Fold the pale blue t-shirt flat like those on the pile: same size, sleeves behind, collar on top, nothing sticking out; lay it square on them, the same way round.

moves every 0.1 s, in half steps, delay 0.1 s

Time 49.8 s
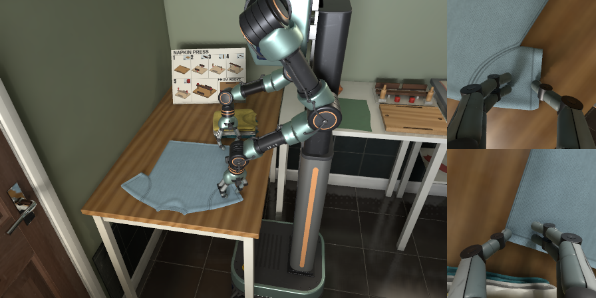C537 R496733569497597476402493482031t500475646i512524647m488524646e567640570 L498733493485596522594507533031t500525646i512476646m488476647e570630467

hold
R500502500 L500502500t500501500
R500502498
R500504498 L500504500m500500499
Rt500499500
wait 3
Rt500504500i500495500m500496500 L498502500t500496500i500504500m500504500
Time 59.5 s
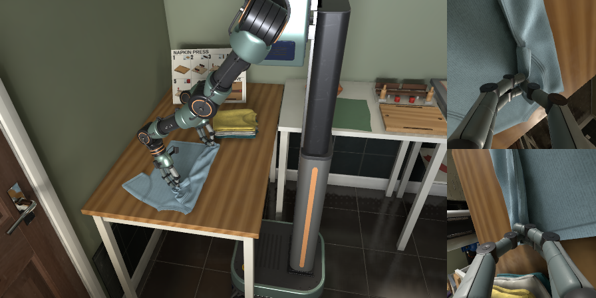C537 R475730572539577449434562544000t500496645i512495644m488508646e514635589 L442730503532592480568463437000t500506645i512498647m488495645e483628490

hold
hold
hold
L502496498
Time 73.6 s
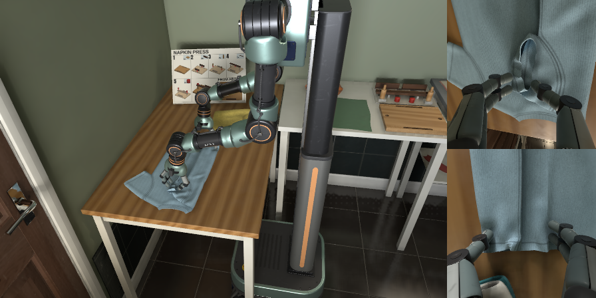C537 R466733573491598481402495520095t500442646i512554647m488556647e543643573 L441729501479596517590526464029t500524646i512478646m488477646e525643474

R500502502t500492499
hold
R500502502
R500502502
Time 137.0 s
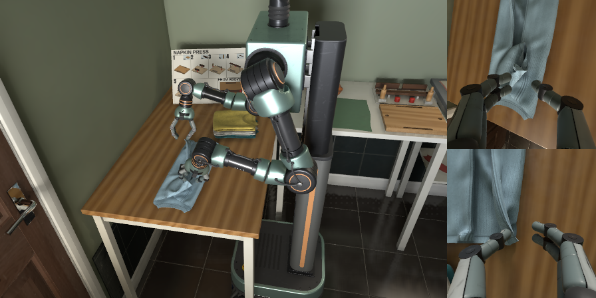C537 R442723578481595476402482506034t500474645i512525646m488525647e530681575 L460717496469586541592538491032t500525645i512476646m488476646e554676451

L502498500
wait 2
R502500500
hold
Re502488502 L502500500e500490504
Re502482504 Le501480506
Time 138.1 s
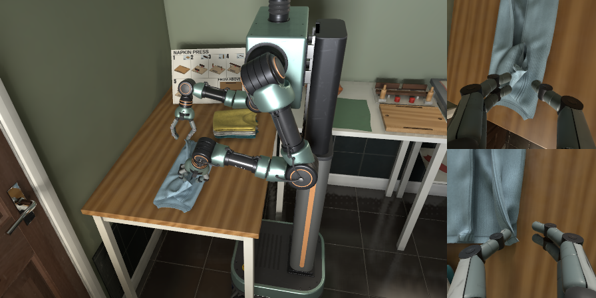C537 R442723578481595476402482506034t500474645i512525646m488525647e531676576 L460717496469586541592538491032t500525645i512476646m488476646e555671452

Re503462506 L502500500500500500500e501460508
Re501458506 Le499460508
Re499456506 Le499458508
Re499456506 Le497458508
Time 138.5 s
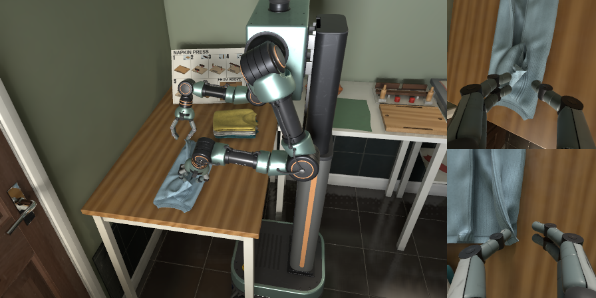C537 R442723578481595476402482506034t500474645i512525646m488525647e531669576 L460717497469586541592538491032t500525645i512476646m488476646e555663453

Re497454506 Le497458508
Re497456506 Le495460508
Re495456506 Le495460508
Re493456507 Le493460507
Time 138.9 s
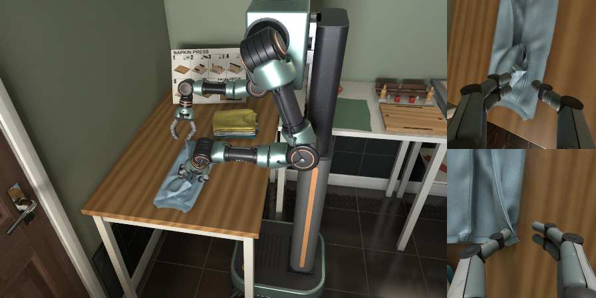C537 R442723578481595476402482506034t500474645i512525646m488525647e531659578 L460717497469586541592538491032t500525645i512476646m488476646e555655454

Re493454507 Le491460507
Re491456507 L502498500e491462507
Re491462505 Le491468505
Re491468505 Le493472505
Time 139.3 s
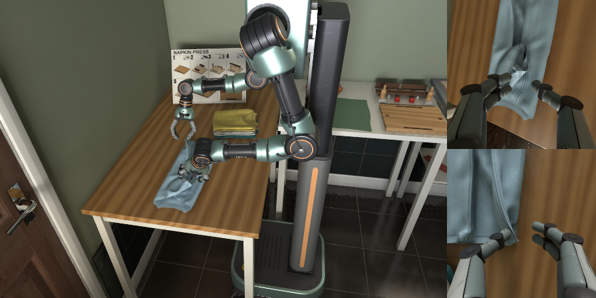C537 R442723578481595476402482506034t500474645i512525646m488525647e530650579 L460717497469586541592538491032t500525645i512476646m488476646e553647456

R502496500e493474505 Le494478503
Re494478503 L502496500e494482503
Le496488502
hold
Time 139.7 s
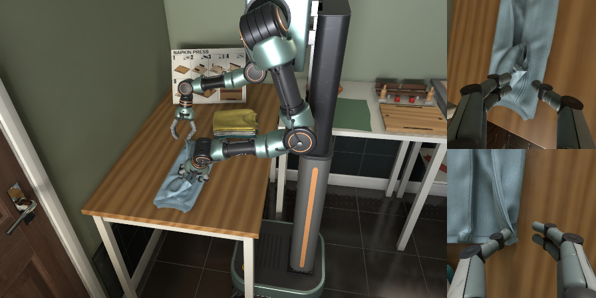C537 R442723578481595476402482506034t500474645i512525646m488525647e528644580 L460717497469586541592538491032t500525645i512476646m488476646e552642456

hold
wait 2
Rt500499500i500501500m500501500 L502498502
R502496500500500496500t500490500i500510500m500509500 L497498508497506494500
R504496502499500494500 L490498515493514489500
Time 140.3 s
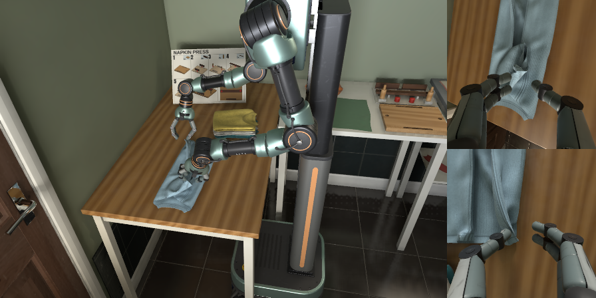C537 R442723578481595476402482506034t500474645i512525646m488526647e528644580 L460717497469586541592538491032t500525645i512476646m488476646e552641457

R504496502499500492500m500508500 L484496520491518487500
R504496504499500492500 L485498523491520487500
R504496502501500492500 L487500523492520485500
R506496503501500490500 L488500521490520485500
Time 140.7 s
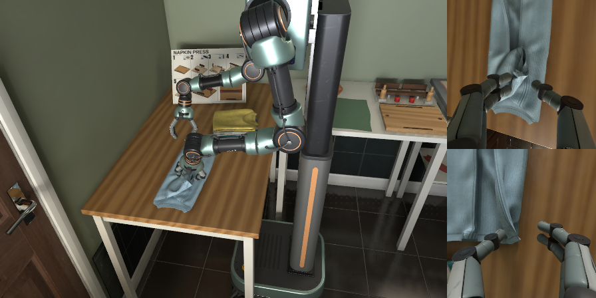C537 R443723578486596475401487506053t500464645i512535646m488534647e526643580 L458717500481590539593529479032t500525645i512476646m488476646e544644461

R506496501501498490500 L488502521490520485500
R504496502499498490500 L488504519490522485500
R504498502499500490500 L488504519490524483500
R504498502501500490500 L490504517488524483500
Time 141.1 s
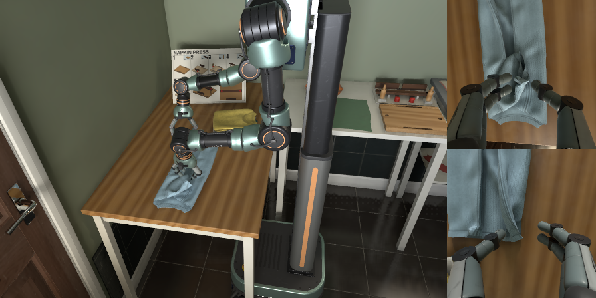C537 R444722579493597475400494505053t500464645i512535646m488535647e523642581 L455718504496594535592517464032t500525645i512476646m488476646e534646468

R504500500501500490500 L493504513488524483500
R506500499499502490500 L495504511488524483500
R506506499499502490500 L497506508490520485500
R504510498499502492500 L499508506491516489500
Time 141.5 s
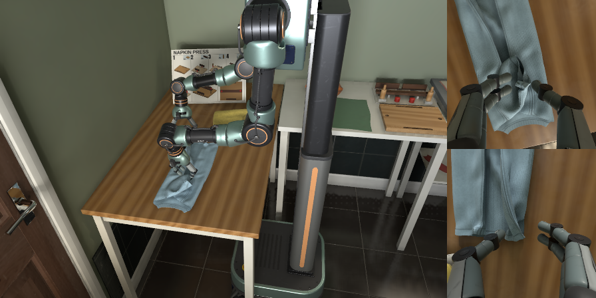C537 R444723579500597476400501506053t500464645i512535646m488535647e519641582 L454719507514596526585502447032t500525645i512476646m488476646e522646475

R506512499499504492500 L502514502493512493500
R506512499499504492500 L504518502492510495500
R508510499501502492500 L504520502492508497500
R510506497501502494500 L504520500494506497500
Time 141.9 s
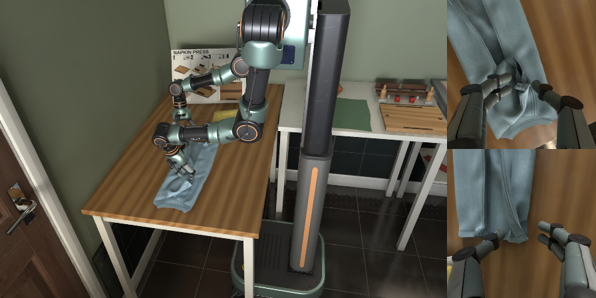C537 R445726579506597475401508508053t500464645i512535646m488535647e515639583 L454722508522596519579493440032t500525645i512476646m488476646e516645478

R517500496 L504514498494504497500
R523498496 L507508495496504498500
R529498495 L513504491498502500500
R533498496 L520502484
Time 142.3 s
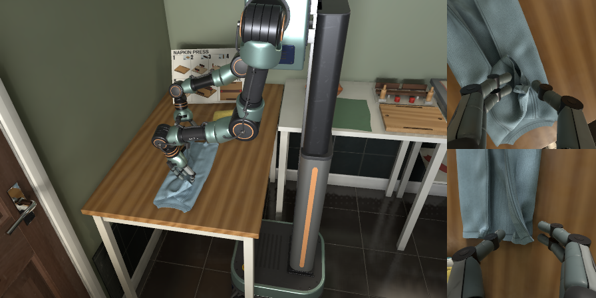C537 R448727578508596475401511509053t500464645i512535646m488535647e516639582 L454726508525596514577489437032t500525645i512476646m488476646e513644480

R533498496 L524502479
R531498495 L525502477
R528498497 L522502480
R526498497 L520504482
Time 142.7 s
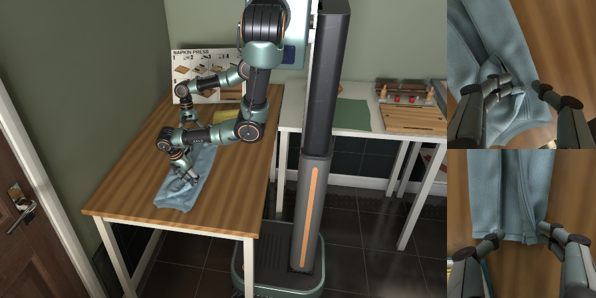C537 R454727577508597475401510509053t500464645i512535646m488535647e523642581 L459726504524596514577489437032t500525645i512476646m488476646e518645478

R526498499 L520506482
R526500497 L520506484
R525500497 L520506486
R525500497 L520506486
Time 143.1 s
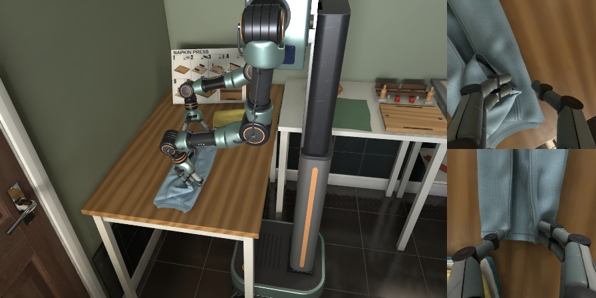C537 R459727577508596475401510509053t500464645i512535646m488535647e529644579 L462728500524596514577489437032t500525645i512476646m488476646e521646475

R525500497 L517504488
R525502497 L515502490
R523502496 L513500489
R521502496 L513500489
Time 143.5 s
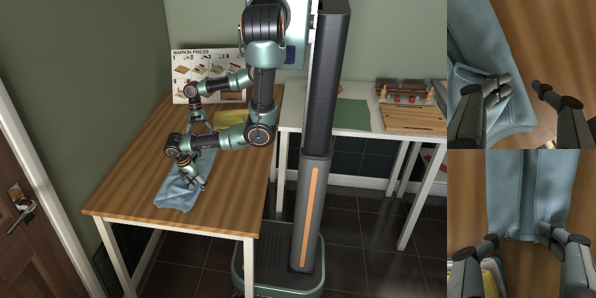C537 R464727576508597475401510509053t500464645i512535646m488535647e534645578 L466729498524596514577489437032t500525645i512476646m488476646e525646473

R514498498 L513498491
R512496497 L511496493
R508490499 L509490495
R506486499 L509486495
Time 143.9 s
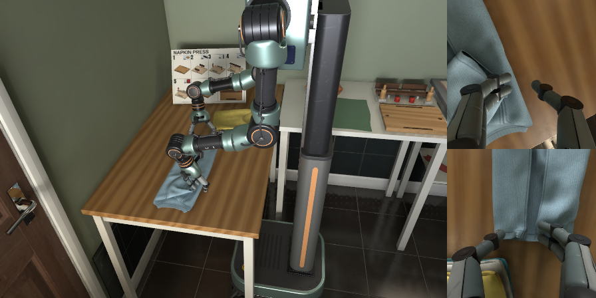C537 R467727576508597475401510509053t500464645i512535646m488535647e537645578 L468729496524596514577489437032t500525645i512476646m488476646e527646472

R506480499 L507480495
R506476497 L507476495
R506472499 L504472496
R504470498 L506472497
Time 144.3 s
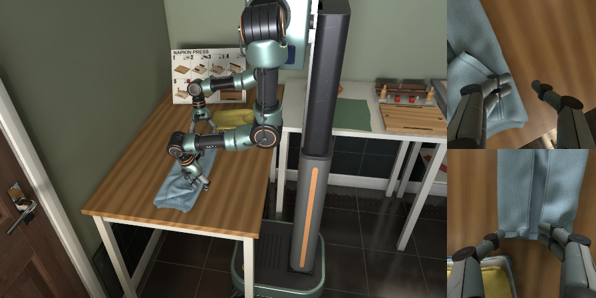C537 R468724576508597475401510509053t500464645i512535646m488535647e539645577 L469725495524596514577490437032t500525645i512476646m488476646e529646471

R504470498 L504470496
R502472498 L504472496
R500482500 L500480498
hold
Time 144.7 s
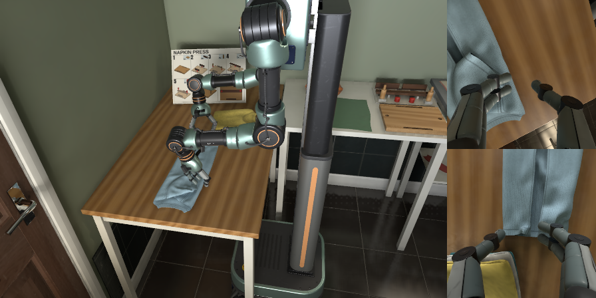C537 R468717575508597475401510509053t500464645i512535646m488535647e541646575 L470719494524596514577489437032t500525645i512476646m488476646e532646470

hold
R502498500
R502496500500498500500t500495500i500504500m500504500 Lt500501500i500499500m500499500
R504492504500492502500t500487500i500513500m500513500 L498498500500502502500
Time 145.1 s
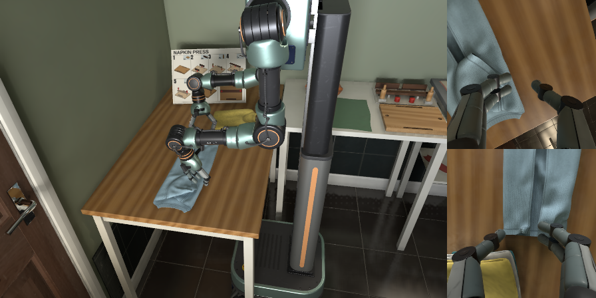C537 R468717575508596475401511509053t500464645i512535646m488535647e541646575 L469719494524596514577489437032t500525645i512476646m488476646e531646470

R503486506501484506500t500480500i500520500m500521500 L494496501500504502500
R505482509501480508500t500475500i500526500m500525500 L488496503500504502500
R505480509501478506500t500473500i500527500m500527500 L488496503500504502500
R505480509503478506500i500516500m500516500 L488498501500504502500
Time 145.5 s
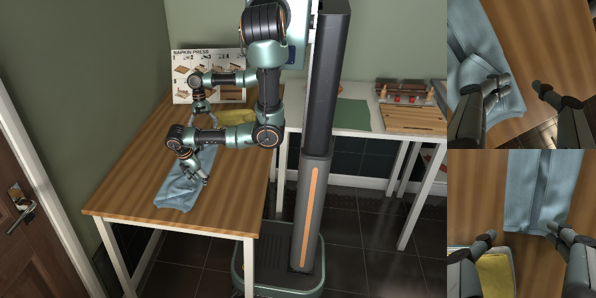C537 R469715576507597476400507500091t500445646i512554647m488554647e542646575 L468718495524596513576490435034t500526645i512475646m488475647e530646471

R505480509503476508500i500511500m500511499 L486496502500504504500
R507480509501476508500t500496500 L484496502498504504500
R507478511503474508500i500503500 L486496502498506504500
R505478511503474508500t500499500 L486496502500506502500
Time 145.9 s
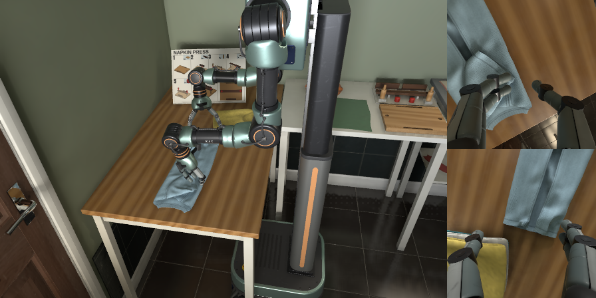C537 R469711578506598479401502484126t500426646i512574647m488573647e544646575 L465718495522597512574491433034t500526645i512475646m488475647e528646472

R505478511503472508500 L484496502500506504500
R507480511503474508500 L482496502500506504500
R507478511503472510500 L482496502500506504500
R507478513501472510500 L484496502500506504500
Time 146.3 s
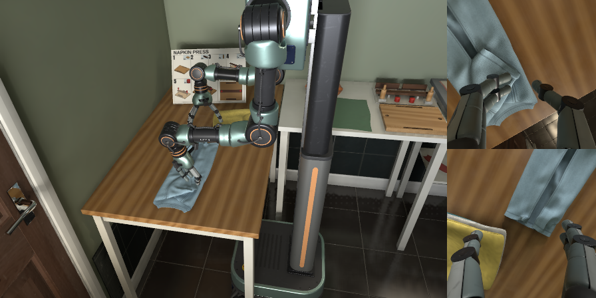C537 R470706581503598482407496463126t500425646i512574647m488574646e547646575 L460717496521597510571492430034t500526645i512475646m488475647e525646473

R507478513501472510500 L482496502500506504500
R509478513503472510500 L481496504500506504500
R507476511503470510500 L479494504498506504500
R507478511503470508500 L481494504498506504500
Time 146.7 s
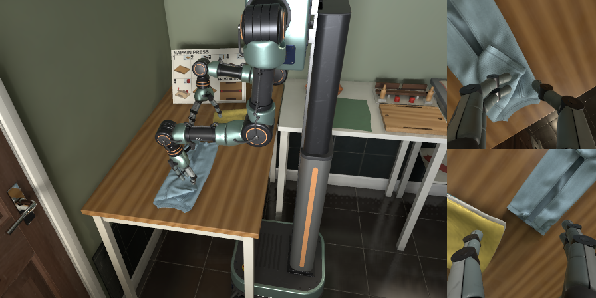C537 R471703583499599483416491447126t500425646i512574647m488574646e549646576 L457717496519598509568494427034t500526645i512475646m488475647e522646474

R509478513503470508500 L479494504500506504500
R508478515503470510500 L480496502500506504500
R507478513503470510500 L480496502500506504500
R507478513503468510500 L479496504500508504500
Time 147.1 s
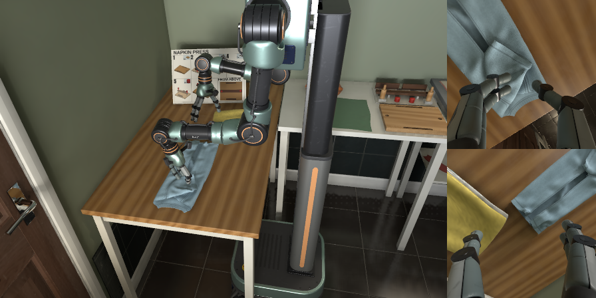C537 R472698586496599485430487430126t500425646i512574647m488574646e552646578 L452716497517598507565495424034t500526645i512475646m488475647e519646475

R509478513503468510500 L481496504500508504500
R509480513503468510500 L479494504498506504500
R509480513503470510500 L479494504497506506500
R509480513505470509500 L479496504500508504500
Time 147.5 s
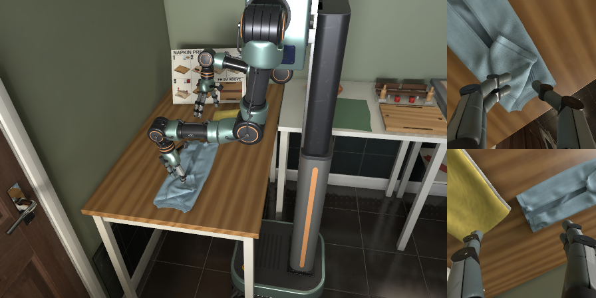C537 R473694589492599486451483414126t500425646i512574647m488574646e556646581 L447716498514599505561496421034t500526645i512475646m488475647e515645477

R509480513505470507500 L478496502500508504500
R509480513505470507500 L478494502500506504500
R509480513505470507500 L480496502500506504500
R509480513506470505500 L479496504500508504500
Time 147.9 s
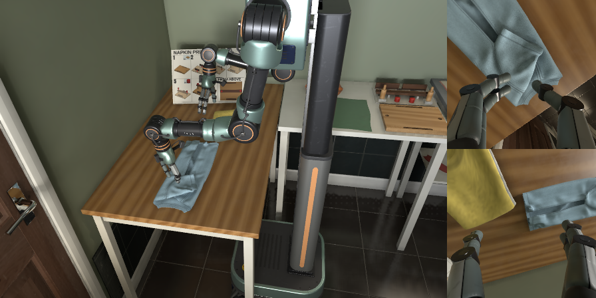C537 R475690592490599487469485406126t500425646i512574647m488574646e558646584 L443715498512599504557497418034t500526645i512475646m488475647e512645478

R509480513506472505500 L480494502499508506500
R509480513506472505500 L480496502499506506500
R509482511506472505500 L480494502500506504500
R509482511508472505500 L480494502498506504500
